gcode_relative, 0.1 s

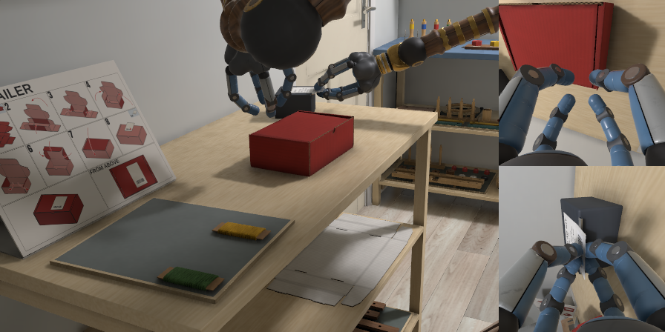R 665 -409 80, 88 30 -37, -48 58 -65, 5, tips 0 -12 179, 13 0 179, 0 12 179, -12 -1 179. L 576 86 157, 2 -38 -93, -68 68 -29, 36, tips 0 28 179, 28 0 179, 0 -28 178, -28 0 179. Base. Camera -83 1254 485, 49 -81 -33, -86 -51 -5

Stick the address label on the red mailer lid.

T1 G91 G1 X-0.1 Y0.2 Z1.1 A0.0 B0.0 C0.0 S0.0
T2 G91 G1 X0.0 Y0.0 Z0.0 A0.0 B0.0 C0.0 S36.5
